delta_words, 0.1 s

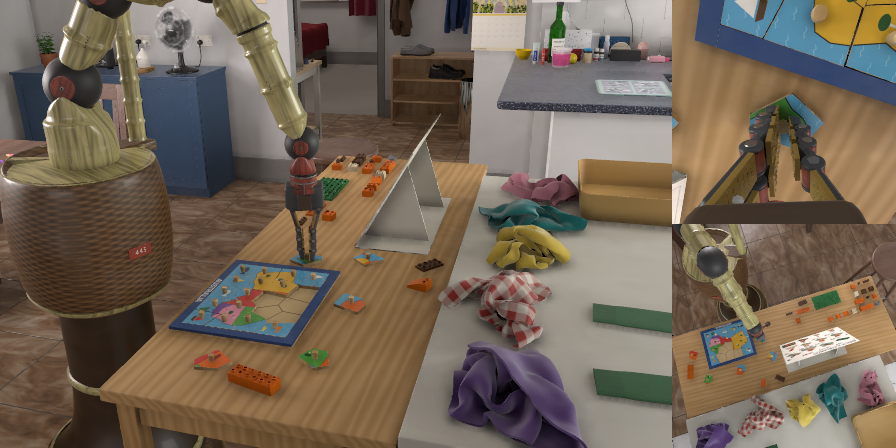R -93 697 1518, -1 100 0, -100 -1 -5, 9. Base. Camera 725, -1 38 92, 100 3 0

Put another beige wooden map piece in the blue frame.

R up 11 close 9 B500500500
